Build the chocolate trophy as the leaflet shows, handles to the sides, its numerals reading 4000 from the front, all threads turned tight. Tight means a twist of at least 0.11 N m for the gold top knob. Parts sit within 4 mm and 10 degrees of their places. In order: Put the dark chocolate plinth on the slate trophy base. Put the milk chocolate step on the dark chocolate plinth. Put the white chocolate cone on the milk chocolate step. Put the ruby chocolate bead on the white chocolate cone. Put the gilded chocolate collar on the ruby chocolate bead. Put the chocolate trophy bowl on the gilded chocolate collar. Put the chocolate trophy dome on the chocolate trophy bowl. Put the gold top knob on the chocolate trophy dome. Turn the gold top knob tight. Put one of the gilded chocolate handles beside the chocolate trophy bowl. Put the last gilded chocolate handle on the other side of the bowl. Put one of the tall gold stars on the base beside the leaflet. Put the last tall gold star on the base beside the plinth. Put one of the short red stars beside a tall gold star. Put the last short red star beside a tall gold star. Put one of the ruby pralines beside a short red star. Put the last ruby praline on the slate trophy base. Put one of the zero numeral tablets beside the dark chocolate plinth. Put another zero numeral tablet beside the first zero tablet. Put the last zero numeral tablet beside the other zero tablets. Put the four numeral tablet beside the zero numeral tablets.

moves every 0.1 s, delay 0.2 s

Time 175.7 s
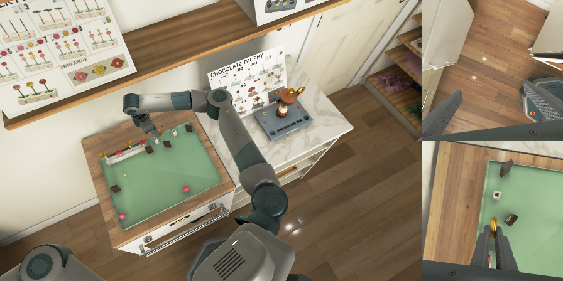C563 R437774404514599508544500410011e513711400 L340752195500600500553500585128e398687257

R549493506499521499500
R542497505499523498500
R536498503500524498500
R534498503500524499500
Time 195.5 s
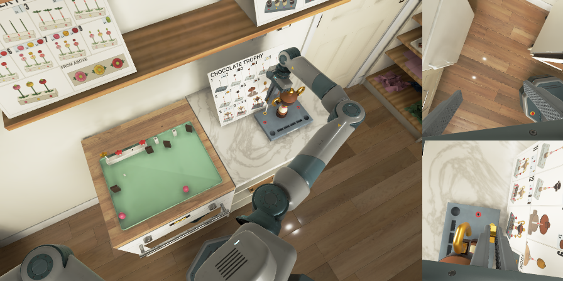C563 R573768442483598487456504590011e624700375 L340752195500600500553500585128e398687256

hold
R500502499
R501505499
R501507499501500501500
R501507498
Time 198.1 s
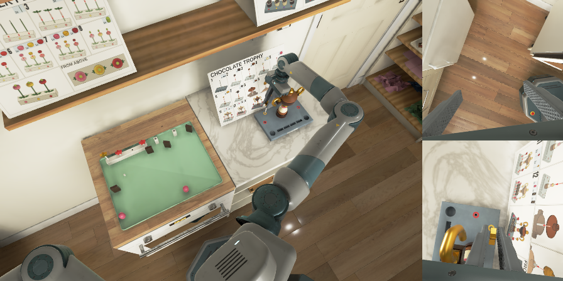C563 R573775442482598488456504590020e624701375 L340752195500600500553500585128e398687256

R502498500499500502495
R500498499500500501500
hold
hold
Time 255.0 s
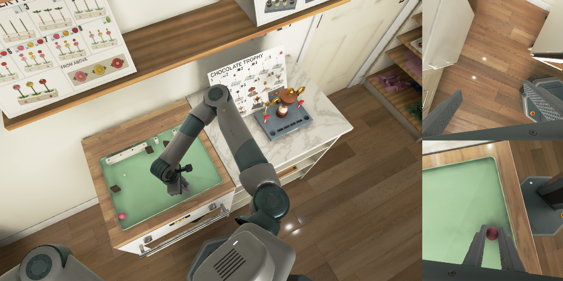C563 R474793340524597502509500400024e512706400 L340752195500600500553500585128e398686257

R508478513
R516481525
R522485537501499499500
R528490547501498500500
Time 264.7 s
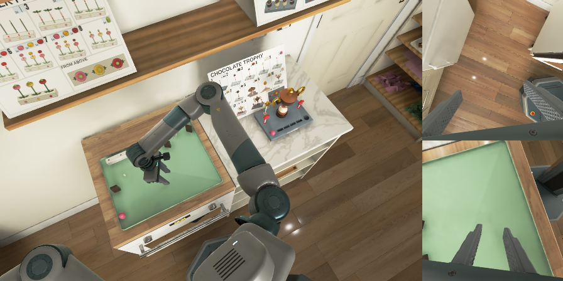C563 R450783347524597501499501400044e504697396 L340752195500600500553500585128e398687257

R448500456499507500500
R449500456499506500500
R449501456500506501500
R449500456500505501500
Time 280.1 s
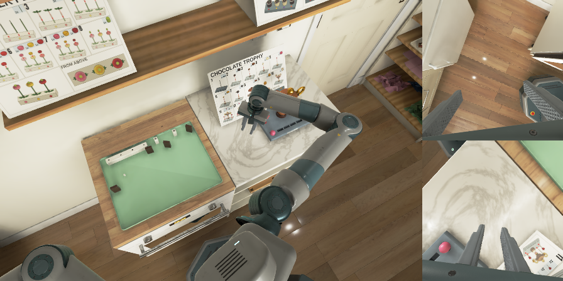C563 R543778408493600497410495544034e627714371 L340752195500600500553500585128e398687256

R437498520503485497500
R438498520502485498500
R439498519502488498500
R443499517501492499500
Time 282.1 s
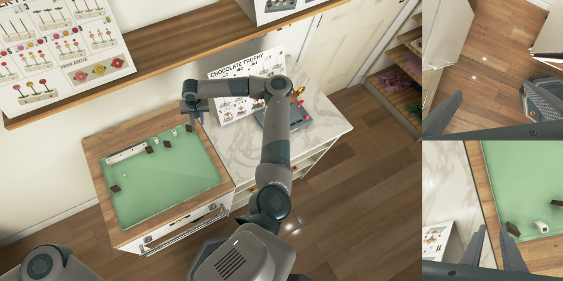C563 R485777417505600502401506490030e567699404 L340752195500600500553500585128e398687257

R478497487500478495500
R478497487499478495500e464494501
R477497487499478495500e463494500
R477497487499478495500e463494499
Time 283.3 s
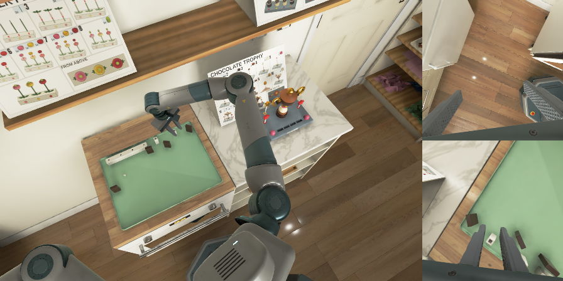C563 R461775405522597507443519420030e531694404 L340752195500600500553500585128e398687257

R478498487496479494500
R478497487496479494500
R478497487496479494500
R478497487495479494500
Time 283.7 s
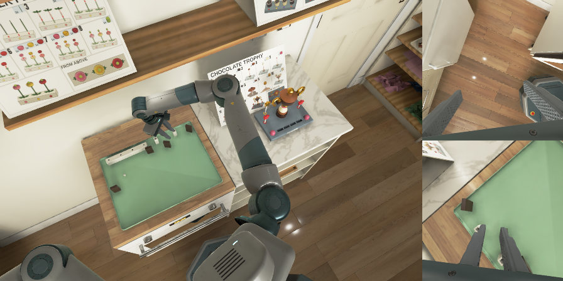C563 R452775401527596509467518407030e519694401 L340752195500600500553500585128e398687257

R477498487495479493500
R478498488495479493500
R477498488494479493500
R478498488494479493500
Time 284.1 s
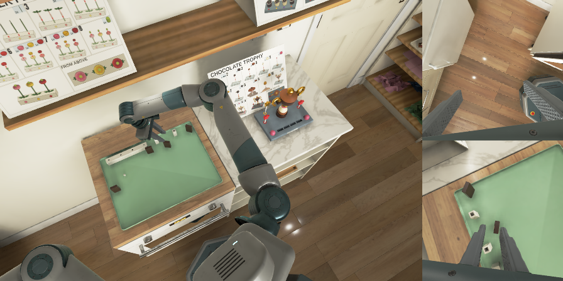C563 R444774397533594511494513401030e507694397 L340752195500600500553500585128e398687257

R477498487494479493500
R474499485494481494500
R471501484495483495500
R474507486497489496500
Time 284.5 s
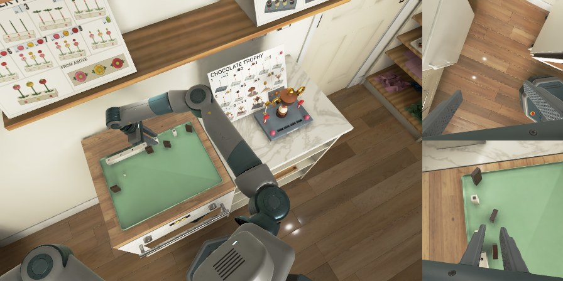C563 R435774393538592512520505402030e495695391 L340752195500600500553500585128e398687257

R481512489499494498500
R490510494
hold
hold
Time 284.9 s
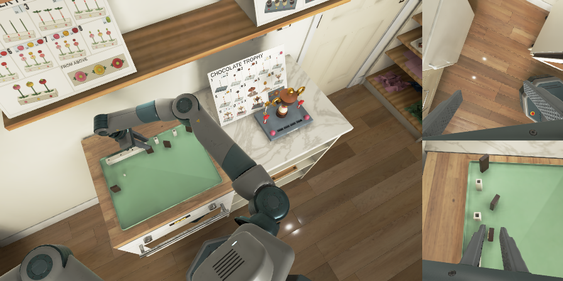C563 R426777389541590514532500405030e484698384 L340752195500600500553500585128e398687257

hold
hold
hold
hold
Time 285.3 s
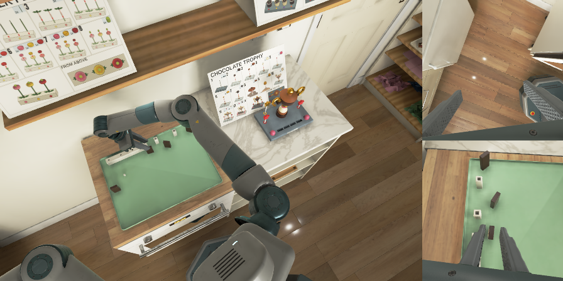C563 R426778389540590514533500406030e483699383 L340752195500600500553500585128e398687257

R502499500
hold
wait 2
R502506500499498500500
R502513500499497500500
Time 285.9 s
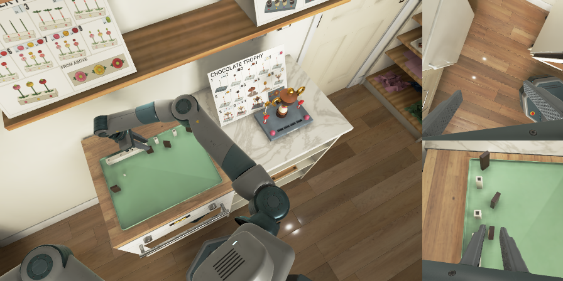C563 R426778389540591514533500405030e483699383 L340752195500600500553500585128e398687257

R503519501500496500500
R502520500
R502519500
R501516499
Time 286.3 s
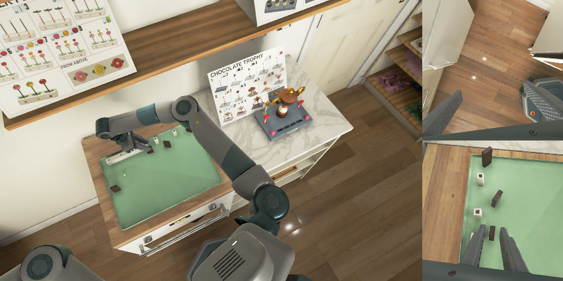C563 R426782389540591515536500407030e483701384 L340752195500600500553500585128e398687257

R501509500
hold
hold
R501499499500500500493
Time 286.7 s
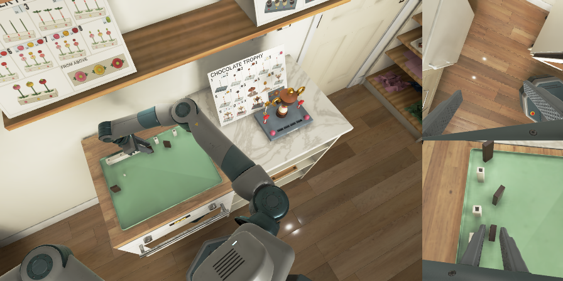C563 R426788389540590515536500407030e483704383 L340752195500600500553500585128e398687257

R501499499
hold
R501499499500500500493
hold
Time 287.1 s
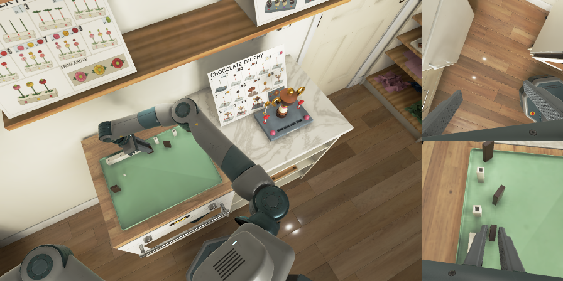C563 R427788389540590515536500407023e483704383 L340752195500600500553500585128e398687257

R501499499500500500494
hold
R502499500500500500496
hold
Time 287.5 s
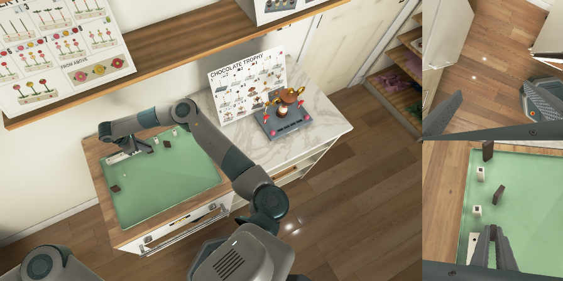C563 R426788389540590515536500407011e483704383 L340752195500600500553500585128e398687257

R502499500500500501496
hold
hold
hold
R501492499
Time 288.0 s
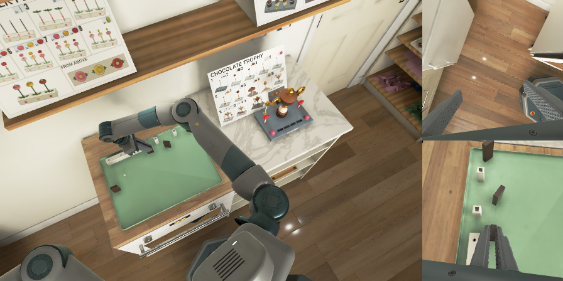C563 R427788389539591515537500407011e483704384 L340752195500600500553500585128e398687257

R501484499e496490497
R501474499
R505468500
R518467501500501499500
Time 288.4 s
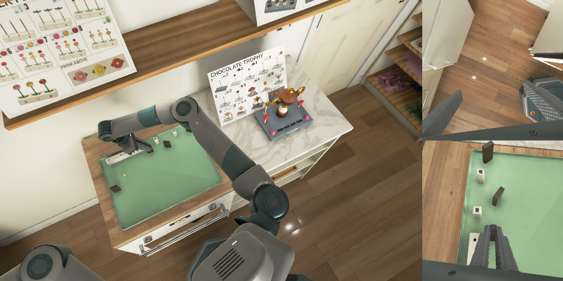C563 R427785389539591515536500407011e483703384 L340752195500600500553500585128e398687257

R534468503499504499500
R550474505499509499500
R559479505499515499500e548484527
R560485504498520499500e545482523
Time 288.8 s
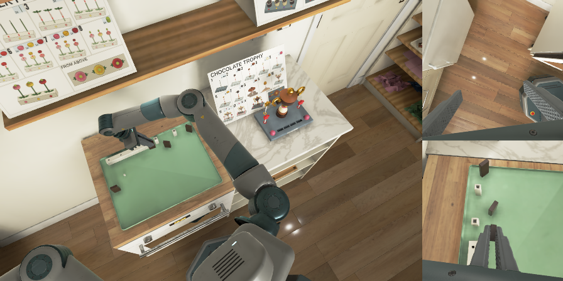C563 R434774390540591514534500406011e489696387 L340752195500600500553500585128e398687257

R555489502498522498500
R551491501498524498500
R548493501498524498500
R548493502498524499500
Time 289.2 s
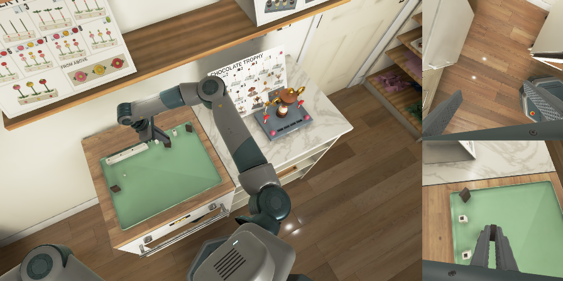C563 R454769391542591504512498401011e506689396 L340752195500600500553500585128e398687257

R548494502498523499500
R548494501499523499500
R547495501499523499500
R546495501498524499500e551503508
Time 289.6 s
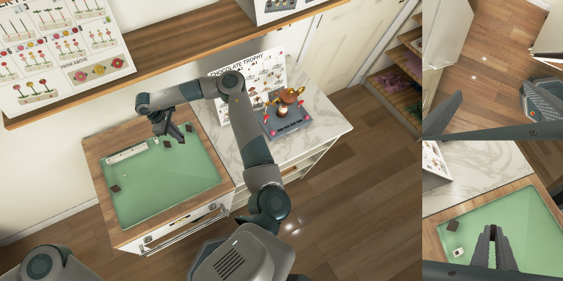C563 R470767392542590489483496402011e524689402 L340752195500600500553500585128e398687256

R546495501498524499500e552504506
R545495501498523500500e553504503
R545495501498523500500
R545495502498523500500
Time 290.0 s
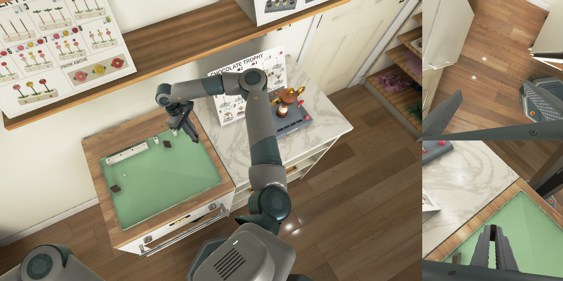C563 R486765392537590476455495411011e543690405 L340752195500600500553500585128e398687257

R545494502498523499500
R545494502499523499500
R545495502499523500500
R544495502499523500500
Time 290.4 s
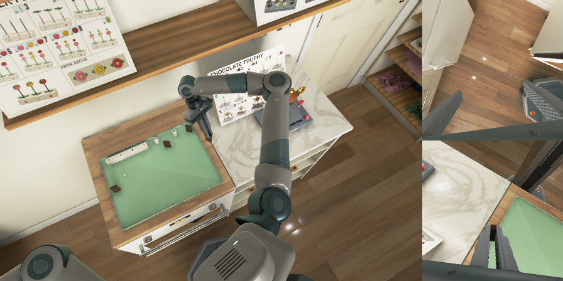C563 R502764393529589465432493427011e565694404 L340752195500600500553500585128e398687256

R544495502498523500500
R544495502498523500500
R544495503498523500500
R543495503499523501500
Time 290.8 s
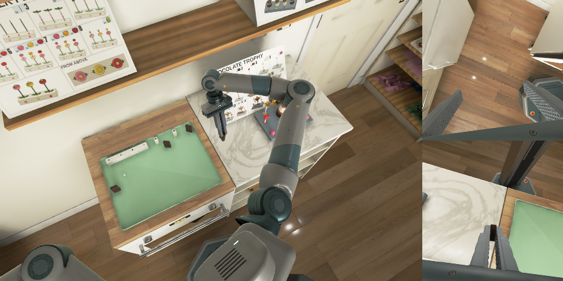C563 R518763394517589457414492450011e586700399 L340752195500600500553500585128e398687256

R543495503499522501500
R543495503499522501500
R544495504499523500500
R543495504499523500500e542514467
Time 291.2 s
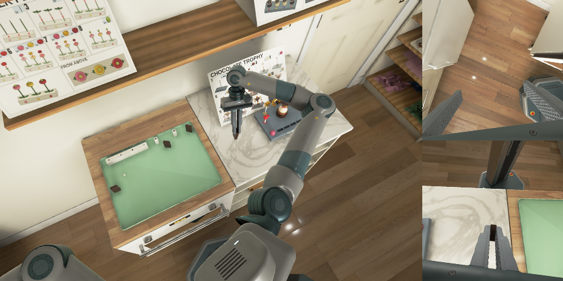C563 R533761395502588453404489476011e606709390 L340752195500600500553500585128e398687256

R543495504499523500500e540506466
R543495504499523501500e538499465
R544495505499523501500e537491464
R544495506500523501500e536487462
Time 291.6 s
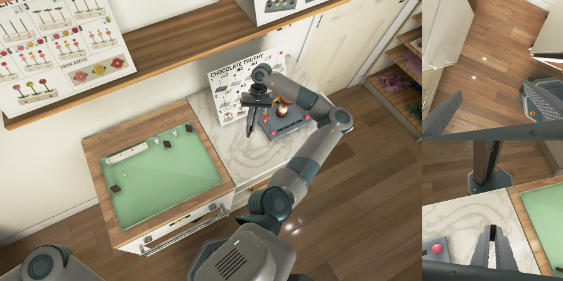C563 R549760397488587453401488505011e621715378 L340752195500600500553500585128e398687256

R544496507500523501500e534481461
R543496507500523501500e530477463
R544497508500523501500e527480463
R544498509500522501500
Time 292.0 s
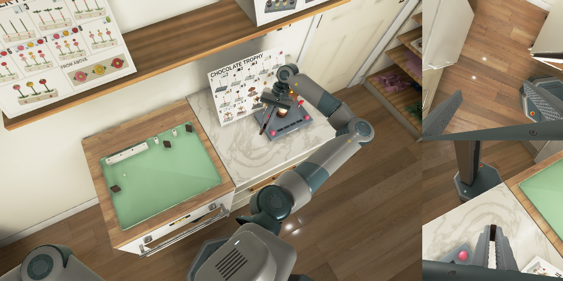C563 R564759399473587458406487533011e634711364 L340752195500600500553500585128e398687256

R544499510501523501500
R544501511501523501500
R543503512501523501500
R543505514501523501500e513504473
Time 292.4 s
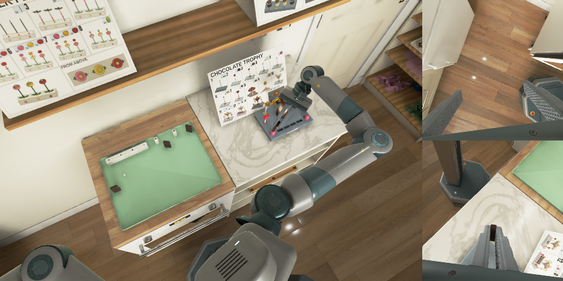C563 R580759403461586467419485557011e643706350 L340752195500600500553500585128e398687256

R542509516501523501500e510507478
R542516521501523501500e507509484
R540524527501521501500e503512491
R535533531501517500500e498513503
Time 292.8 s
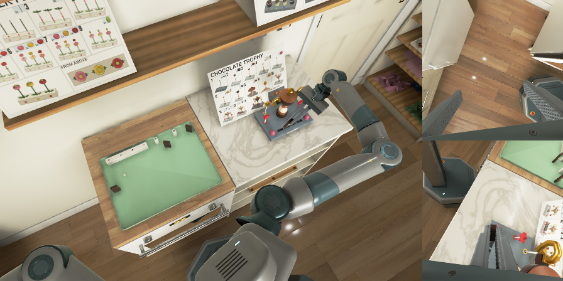C563 R595761408452585480439484578011e648707340 L340752195500600500553500585128e398688256

R526537532501512500500e493516514
R518534528501507499500
R513527521
R507516512501501499500
